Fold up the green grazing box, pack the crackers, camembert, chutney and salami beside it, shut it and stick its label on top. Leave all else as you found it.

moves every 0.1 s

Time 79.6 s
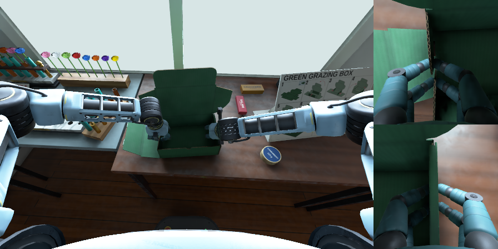C555 R529647345497585552600500505002t518490628i519509627m481509627r481491626e591559294 L468643337499598521600501501000t520500626i519487629m481493627r481505626e406556296 E500554

Ri500467478 Li498536474m498529480r498471478
Li498536474m498529480r498471478
Li498536474m498529480r498471478
Li498536473m498529480r498471477
Li498536473m498529480r498471477
Rt500521488i500471481m500473482r500524486 Li498536473m498529480r498471477
R499499500501499499500t500509496i500487494m500488494r500511495 Li498536473m498529480r498471477
R500498502504498497500t500499500i500501500m500501500r500499500 Li498536473m498529480r498471477
R500497501507498494500t500497500i500503500m500503500r500497500 Li498536473m498529480r498471477
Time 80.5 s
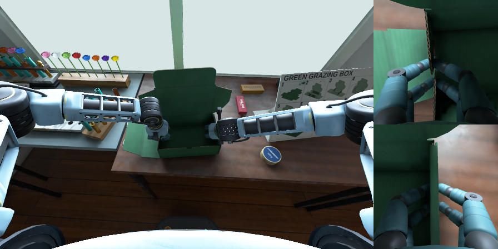C555 R529647345499584554600498506006t519488629i519510628m481511627r481488628e591559294 L468643337499598521600501501000t520500626i519487629m481493627r481505626e406556296 E500554

R501497500509499493500t500496500i500504500m500504500r500496500 Li498536473m498529480r498471477
R501496499511499493500t500492501i500510501m500509502r500492502 Li498536473m498529480r498471477
R502497498512499494500t500490502i500511502m500510503r500489503 Li498536473m498529480r498471477
R501501498511499496500i500509502m500509503r500490503 Li498536473m498529480r498471477
R500506498509499498500i500506502r500495502 Li498536473m498529480r498471477
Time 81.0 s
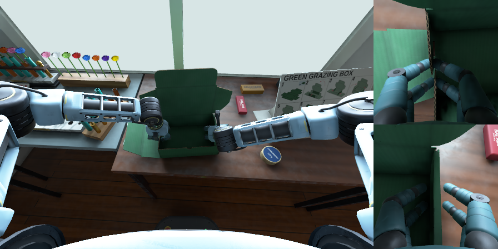C555 R530646346504575566599489506028t519477630i519521630m481521630r481477630e589561295 L469643337499598521600501501000t520500626i519487629m481493627r481505626e406556296 E500554

R500510499507499499500t500499501m500503501 Lt500480484i498536473m498529480r498471477
R500510499m500502501 Li498536473m498529480r498471477
R501512499503500500500 Li498536473m498529480r498471477
R502513499 Li498536474m498529481r498471478
Rt500499500m500501500 Lt499480485i498536474m498529481r498471478
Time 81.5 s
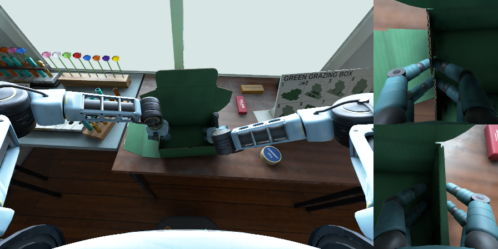C555 R530648346505574567599487506030t519477631i519523631m481524631r481476631e589563296 L469643337499598521600501501000t521500626i519487629m481493627r481505626e407557297 E500554

Li498536474m498529481r498471478
Li498536473m498529480r498471477
Li498536473m498529480r498471477
Li498536473m498529480r498471477
Rr500499501 Li498536473m498529480r498471477
R505506501t500505500i500496500m500495500r500504500 Lt500487491i499524486m499519490r499481488
R504502503501498503500 Lt500498499i500504499m500503499r500497499
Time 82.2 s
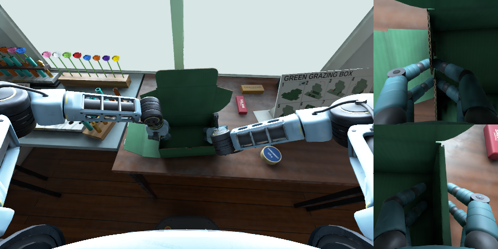C555 R529648346506574567599487506028t519478631i519522631m481522631r481477631e588564296 L469643337499598521600501501000t520500626i519487629m481493627r481506626e407557297 E500554

R504499504496498506500t500505500i500496500m500495500 Lt500502500i500498500m500498500r500502500
R503496504491499509500t500505500i500496500m500495500r500504500 Lt500503500i500496500m500496500r500503500
R501493503489499511500t500505500i500496500m500495500r500504500 Lt499512501i500492500m500491501r500508501
Rt500505500i500496500m500495500r500504500 L500501499501500500500t499520503i500487501m500485502r500516503
Rt500505500i500496500m500495500r500504500 L498491500504499498500t499517504i500491502m500488503r500513504
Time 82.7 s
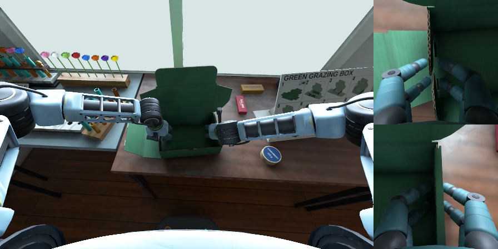C555 R529646346497582558600499507014t519486631i519516631m481516631r481483631e591560293 L468644337499598522600501501023t520516629i519477630m481482629r481517629e406557296 E500554

Rt500505500i500496500m500495500r500504500 L495470503513496494500t499510503i500497501m500493502r500508503
R499499499500500501500t500505500i500496500m500495500r500504500 L487452505518494487500t499504502i500502501r500503502
Rt500505500i500496500m500494500r500504500 L473445503517494479500r500502501
Rt500500499i500496501m500500499r500504501 L457449498511496471500
Rt500499499i500501500m500500499r500504500 L444460492504498465500
